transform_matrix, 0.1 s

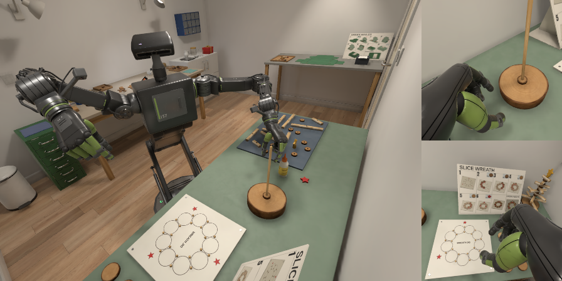R 520 -298 379, 1 43 -90, 100 0 1, 18, tips 15 23 124, 15 70 125, 6 43 75, -10 40 66, -21 39 60. L 557 252 138, 11 -44 -89, -99 -15 -4, 27, tips 15 -19 125, 15 -78 126, 6 -44 74, -10 -41 65, -21 -39 59. Base. Camera 1044 -236 671, -76 35 -55, 47 88 -9
right matrix: -0.002 1.000 0.014 0.520 0.903 -0.004 0.429 -0.298 0.429 0.013 -0.903 0.379; gripper: 0.018; thumb: 0.015 0.023 0.124; index: 0.015 0.070 0.125; middle: 0.006 0.043 0.075; ring: -0.010 0.040 0.066; little: -0.021 0.039 0.060
left matrix: 0.120 -0.987 0.105 0.557 -0.886 -0.155 -0.438 0.252 0.449 -0.040 -0.893 0.138; gripper: 0.027; thumb: 0.015 -0.019 0.125; index: 0.015 -0.078 0.126; middle: 0.006 -0.044 0.074; ring: -0.010 -0.041 0.065; little: -0.021 -0.039 0.059
base: 0.000 0.000 0.000

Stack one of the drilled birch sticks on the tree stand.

right matrix: -0.001 1.000 0.013 0.520 0.903 -0.005 0.429 -0.298 0.429 0.012 -0.903 0.378; thumb: 0.015 0.024 0.124
left matrix: 0.194 -0.972 0.131 0.512 -0.877 -0.231 -0.421 0.291 0.439 -0.033 -0.898 0.156; gripper: 0.018; thumb: 0.015 -0.025 0.124; index: 0.015 -0.070 0.125; ring: -0.010 -0.041 0.066
